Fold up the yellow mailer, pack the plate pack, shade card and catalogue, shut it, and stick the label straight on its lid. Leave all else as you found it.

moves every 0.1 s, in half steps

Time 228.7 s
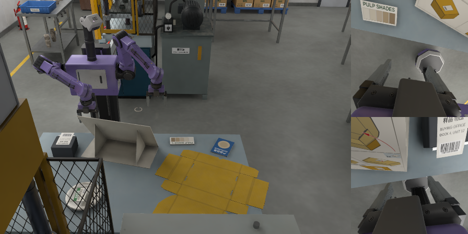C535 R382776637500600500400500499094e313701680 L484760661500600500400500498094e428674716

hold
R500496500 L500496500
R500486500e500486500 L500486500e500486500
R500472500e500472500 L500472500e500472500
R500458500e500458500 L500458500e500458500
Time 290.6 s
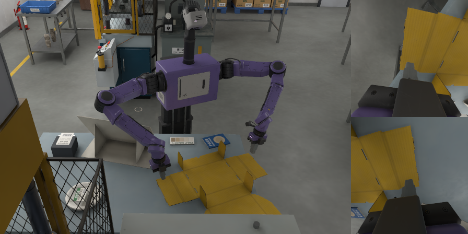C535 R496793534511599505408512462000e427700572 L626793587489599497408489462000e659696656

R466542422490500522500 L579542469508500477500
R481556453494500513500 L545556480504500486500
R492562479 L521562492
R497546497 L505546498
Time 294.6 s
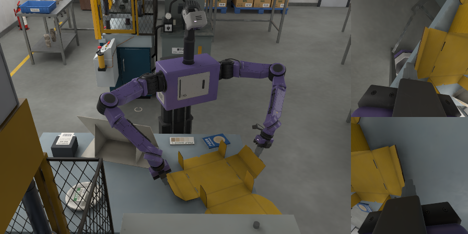C535 R499792527524597510411526463000e429701570 L629792580476597491411475463000e659699657

R458496482490500524500e500492500 L543496516511500474500
R480496491494500513500e500498500
Re497506501
L502500501
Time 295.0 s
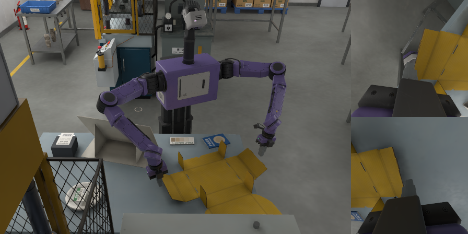C535 R494792524513599505408514462000e429700570 L634792582487599496408487462000e659697656

hold
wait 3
R499500502
hold
hold
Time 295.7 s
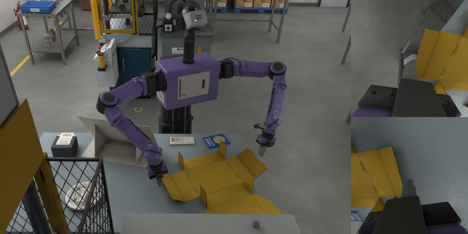C535 R494792525513599505408514462000e429700570 L634792582487599496408487462000e659697656

hold
R528476512500500500540 L483470499
R557456525500494500540 L464442498498502499540e500478511
R579456534497472501540 L448428499498508499540e499474508
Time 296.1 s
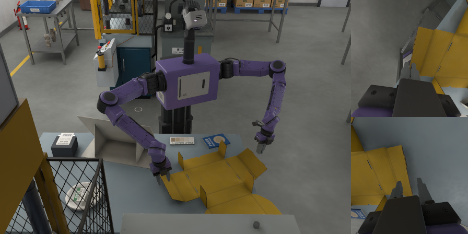C535 R500787527513599505409514460053e430699570 L630786582488599495408487463021e659695657

R579478539495448502540 L445440507498518499540
R582492538495430502539 L440462513499536497540
R582500538494426504500 L437484519500554496540
R582500538494424504500 L433498523500564496518
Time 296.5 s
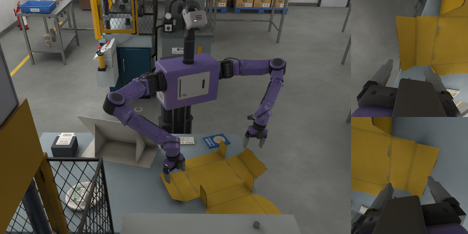C535 R515785534508599506434510426094e439697564 L619779585489599498402489487094e658691656

R583500540493424501500 L435502524498566495500e496502483
R581498539493424501500 L436502527498566495500e495504481
R581498539493426501500 L435502529498566495500e491502475
R582498538492426503500 L434500526498568495500e490500472
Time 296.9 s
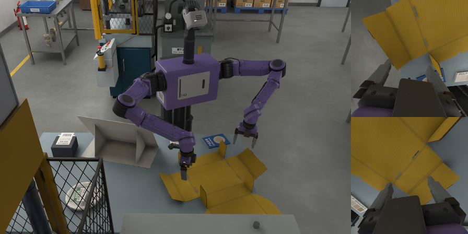C535 R530785541504600505476505403094e451696558 L607779590492600500405492529094e657691652

R582498538493426501500 L434502526498568495500
R582498538495426502500e575510482 L435500524498566495500
R583500536495428502500e574512486 L435500524498566495500
R583510529494438504500e585518489 L435500524498566495500
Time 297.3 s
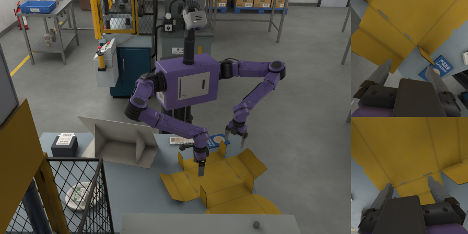C535 R545785548501600502522502403094e466697554 L595780594496600501425496566094e654691646

R585522521494454504500e590518493 L435500524500566496500
R587538509496474505500e597530498 L435502524498566495500
R590550499e602538505 L440504522497562497500
R590558493497498503500 L458524517499544497500
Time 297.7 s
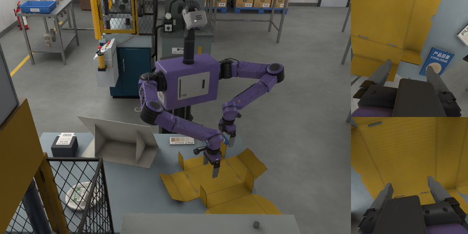C535 R561792549497600500538501408094e484702554 L584780598500600501457499590094e650691638

R586560492497500503500 L480544507
R565560495497502503500e577550523 L495560502500506500500
R538558497 L500562500
R514540497 L500544500e498528490
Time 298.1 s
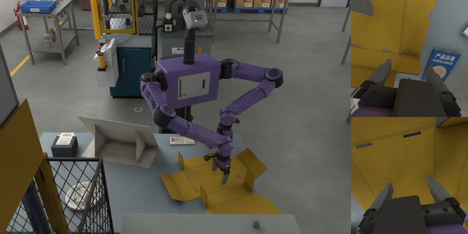C535 R572803549495600499538501408094e499711557 L583791599500600501463499593094e648696633

L498520499e501516498
Le505506504
hold
hold
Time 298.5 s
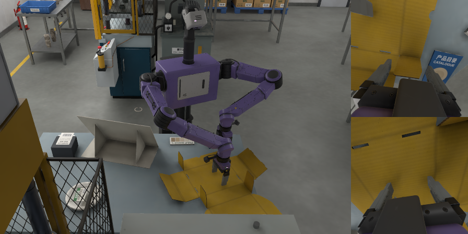C535 R572804549496600498538500407094e499713558 L582792599500600501462499593094e648698633

hold
hold
hold
R501500498
R501500498
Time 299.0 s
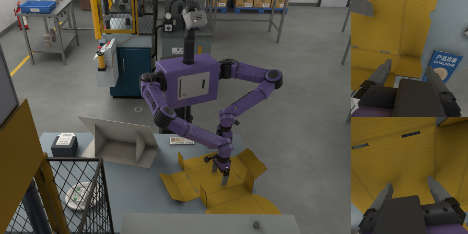C535 R572804548496600498537500407094e499712558 L582792599500600501462499593094e648698633

hold
hold
R500512500 L501504498
R500522500 L502508496
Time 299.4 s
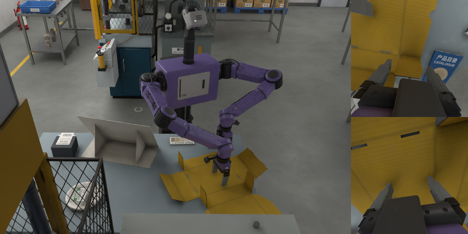C535 R572805548496600498537500407094e500713558 L583792598500600501462499593094e648698633

R499528502 L502508494
R500522500 L503504493
L503502493
R500518500 L507502490
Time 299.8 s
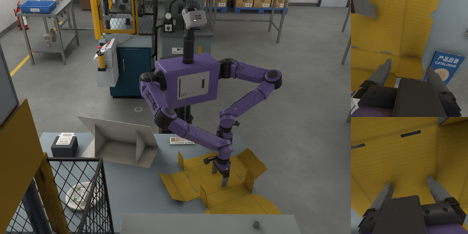C535 R572807548496600498537500407094e500714559 L583793598500600500462500593094e648698632

R500518500499500502500 L509496484
L509488480
L510482476
L512478472
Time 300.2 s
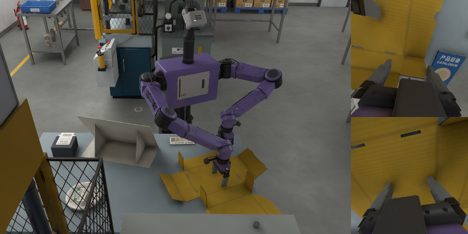C535 R572807548496600498537500407094e500714559 L584791595500600501462499593094e648697632

L515476465
L518474458e501494503
L521476450e498492499
L524480445e497496497
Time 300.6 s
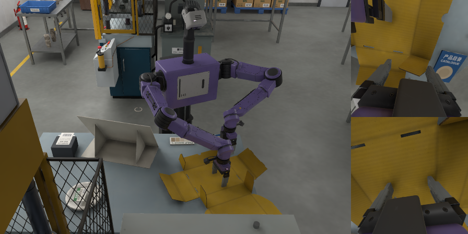C535 R572807548496600498537500407094e501714559 L587786588500600502462498593094e648696633

L525488441
L526494439
L526502439
L527508442
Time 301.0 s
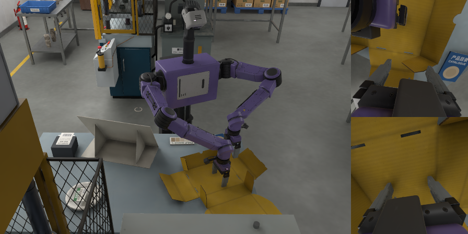C535 R572807548496600498537500407094e501714559 L590784578500600502462498593094e646695631

L526516446
L524520449e489518484
L522524455e492522488
L518526462e492524488
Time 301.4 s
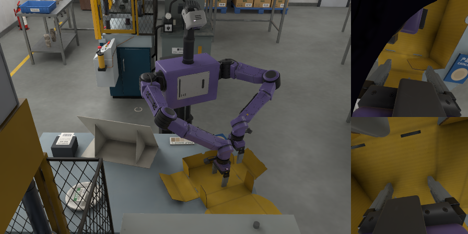C535 R572807548496600498537500407094e501714559 L594786570500600502463498593094e644697628

L515526470
L512524477
L509524484
L506522492
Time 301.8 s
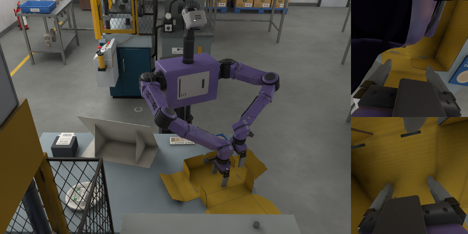C535 R572807548496600498537500407094e501714559 L595788566500600501462499593093e643699626

hold
hold
hold
R495480502
R487440505e471462485
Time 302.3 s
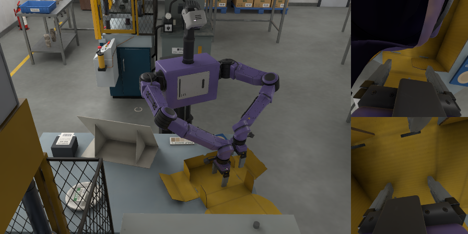C535 R572806549496600499538500407094e500714558 L596789566500600501462499593093e643700626

R482402505
R480390515500500500460
R478402541502500496460
R477424568503500493461e452446490
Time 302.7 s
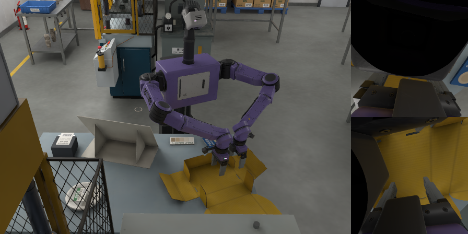C535 R569789552497600498538499407058e493702555 L596789566500600501462499593093e643700626

R478452591505500493500e459464493
R480474602504500495500e479478498
R481490609e497480501
R483500606e507482503
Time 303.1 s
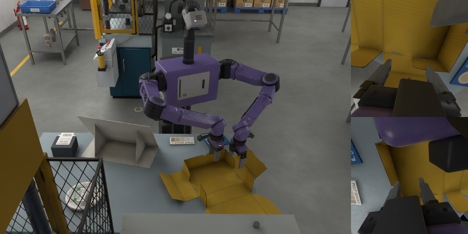C535 R565782569500600500538500407050e488696555 L596789566500600501462499593093e643700626

R487522581e518504503
R494546550
R497568523
R499574506
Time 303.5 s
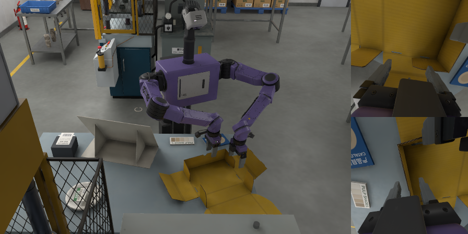C535 R563789580500600500537500407050e492698555 L596789566500600501462499593093e643700626

R500552500 L499510502
R500524500
hold
hold
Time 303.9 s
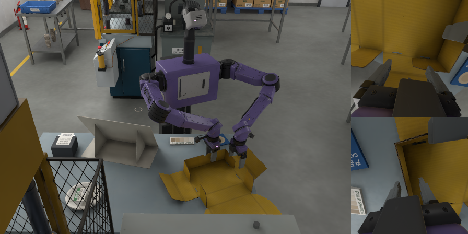C535 R563796580500600500538500407050e493702555 L596789566500600501462499593093e643700626

hold
R500500500500500500460
R500500500500500500460
R500500500500500500460
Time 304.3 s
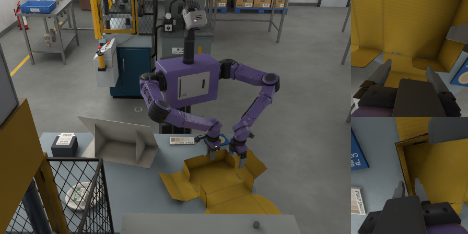C535 R563796581500600500538500407014e493702555 L596789566500600501463499593093e643700626

R500500500500500500486
hold
hold
L500490500
R501500498 L503458493
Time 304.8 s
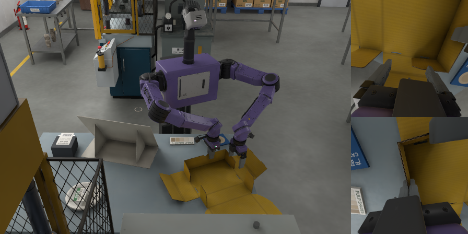C535 R563796581500600500538500408006e493702555 L596789566500600501462499593094e643700626

L513442469
L524456439e485490485
Re496508498 L533480414e470514468
L538494403e462522462
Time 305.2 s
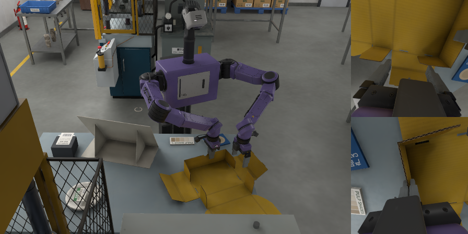C535 R563796581500600500538500407006e493702555 L599781557500600501462499593094e640697624

L540498402e457526459
L540498402e447530455
L533508418
L522530444
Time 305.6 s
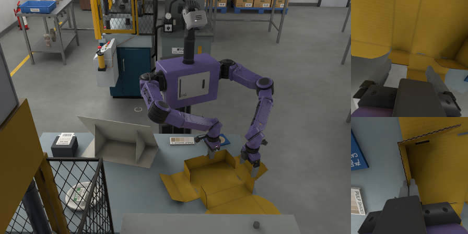C535 R563796580500600500538500407006e493703555 L607781539500600501462499593094e631703615

L511552470
L506566485
L502558494
L503534499
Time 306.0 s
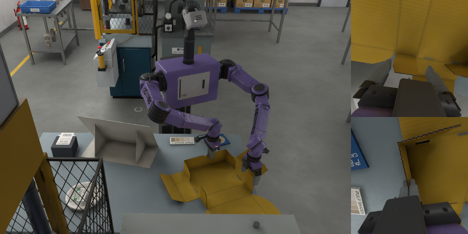C535 R563796580500600500538500407006e493703555 L608791535500600501462499593094e626709612

hold
hold
hold
hold
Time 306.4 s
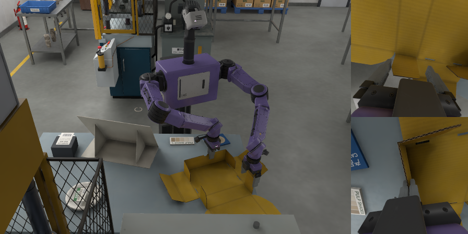C535 R563796580500600500538500407006e493703555 L608792535500600501462499593094e625710612

L501500494
L502502490500502500500
L499506497
L496508509
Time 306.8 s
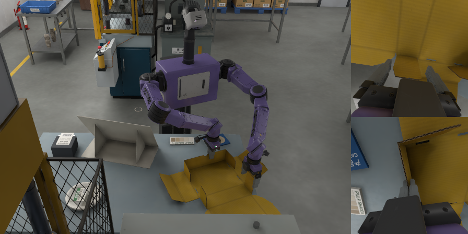C535 R563796580500600500538500407006e493703555 L608793534500600501463499593094e624710612

L493502517
L493490521
L490480522e526486516
L488476528
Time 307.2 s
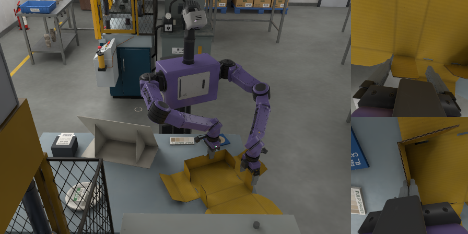C535 R563796581500600500538500408006e493703555 L607791538500600500463500593094e628708614

L486474533
L485474539
L482478547
L478482551
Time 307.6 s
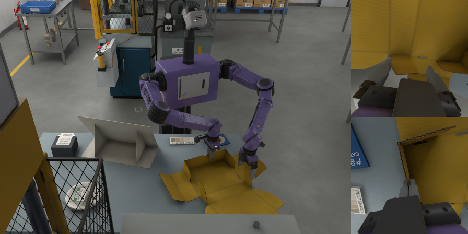C535 R563796581500600501539501408006e492703555 L604786545501600499463501593094e634703617

L476488555
L478494556e525486522
L478502556e524494521
L478508556
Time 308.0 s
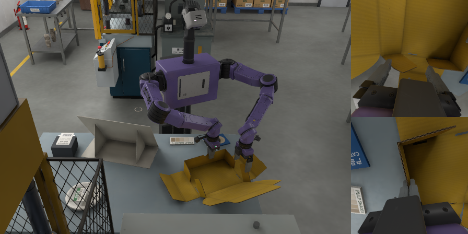C535 R563796581500600501539501408006e492703555 L601784554501600499463502593094e639700622

L479514554
L480522550
L484526543
L486530538
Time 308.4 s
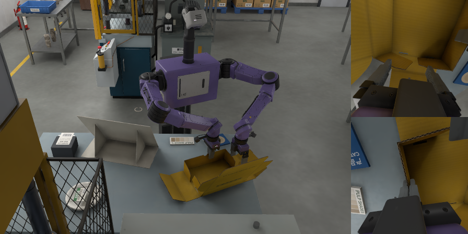C535 R563796581500600500539500408006e493703555 L597785562501600498463502593094e642698625

L492530529
L495530522
L499528513
R502502496500502500500 L499524506e502520501
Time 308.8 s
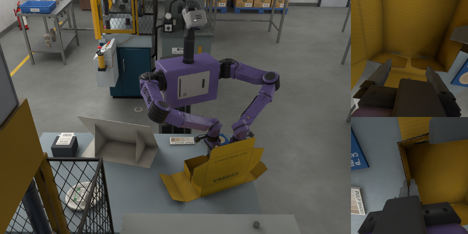C535 R563796581500600500538500408006e493703555 L596788566501600499463501593093e643698626

L502522501e499522497
L500524500504500502493e497516497
L499524497e494510493
L500522496504498502494e494512493
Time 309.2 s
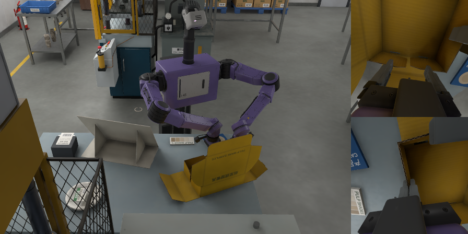C535 R563796580500600499538499407006e493703555 L595789566500600500463500593080e643699626

L498522495
L499518493500500500500
hold
hold
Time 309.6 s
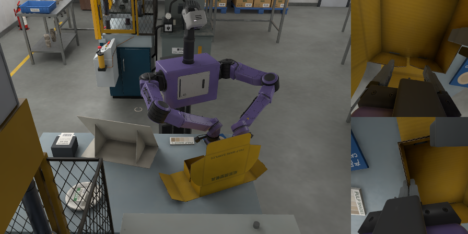C535 R563796580500600499537499407006e493703555 L594789566500600501463499593079e642700625

hold
R502502496500500500500
hold
hold
hold
R502502496
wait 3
R502502496500500500524
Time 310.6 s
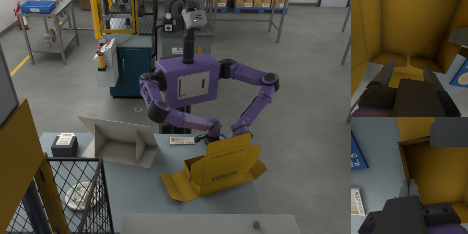C535 R563796580500600499537499407006e493703555 L594789566501600500463500593079e642700625

hold
hold
hold
hold
R501476498502500501500
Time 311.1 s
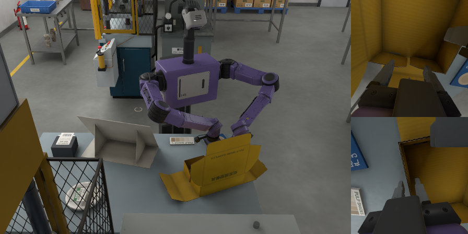C535 R563796580500600499537499407030e493703555 L594789566501600500463500593078e642700625

R498438499
R487420490502508501500e467446496
R468432473502522501500e446452494
R446460453502540501500e429468493
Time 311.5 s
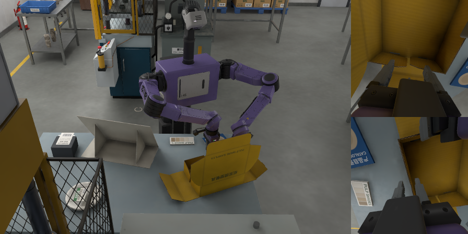C535 R560783578501600500530500405030e488695555 L594789566501600500463500593079e642700625

R430482435502552501470e417476495
R421496427502560501500e409484498
R418498423500562500500e407486503
R416500422499562502500e409488509
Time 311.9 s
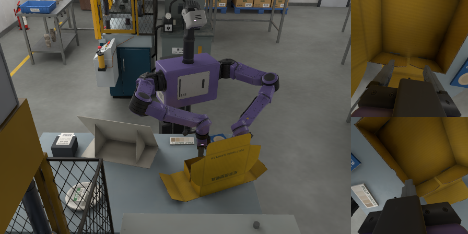C535 R545781566501600500493500400000e471691554 L594789566501600500463500593078e642700625

R415500424501562503500e416492514
R418502423502564501500e419498517
R420506422502566501500e420500520
R420512422499568502500e430502520
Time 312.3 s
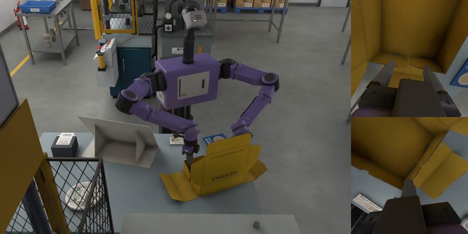C535 R530781552501600500453501412000e455690557 L594789566501600500463500593078e642700625

R420516422499570502500e438504521
R420518422499570502500e443508521
R420518422502570501500
R420520424502568501500
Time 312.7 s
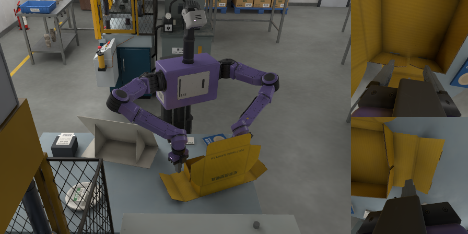C535 R515784539501600500420501441000e444692561 L594789566501600500463500593079e642700625

R419522426501562498500
R417528436502546494500
R415534446506524487500e439532535
R427546462506508485500e447538532
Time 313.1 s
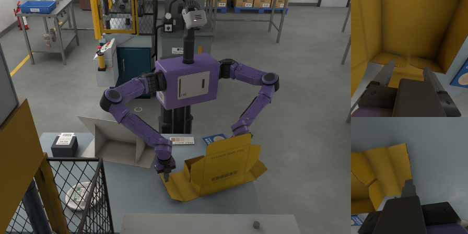C535 R499789528506600502407506463000e435695566 L594789566501600500463500593078e642700625

R446560474505500489500
R470570485
R489578491
R500562496500500500500
